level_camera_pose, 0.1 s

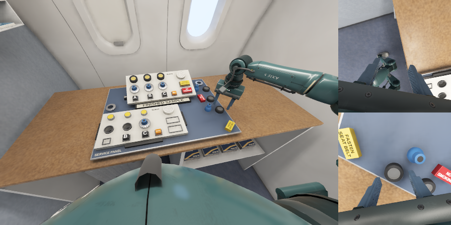R 274 401 430, 0 100 1, -83 -1 56, 58. L -462 271 73, 0 100 0, 28 0 96, 60. Base. Head -7 47. Camera 467, 0 73 68, 100 0 0
R568600358500600501417499556058 L385568268500600500528500596060 B500500500 E500500

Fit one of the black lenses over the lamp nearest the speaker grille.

R569606357500600500417500556058
